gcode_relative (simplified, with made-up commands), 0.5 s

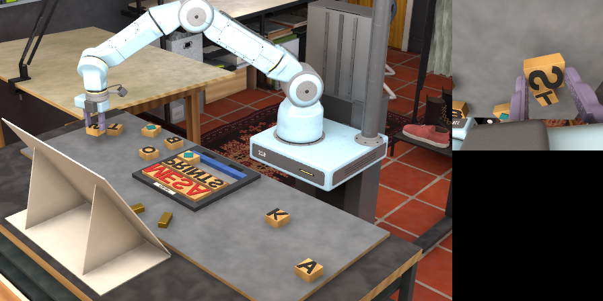R 572 -359 75, 1 0 -100, 27 -96 0, 43. Base. Camera 1501 1131 855, -62 -64 -45, -71 70 -1

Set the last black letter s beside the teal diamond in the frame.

G91 G1 X-30.0 Y122.8 Z7.1 A0.0 B-0.2 C-39.5 S33.3
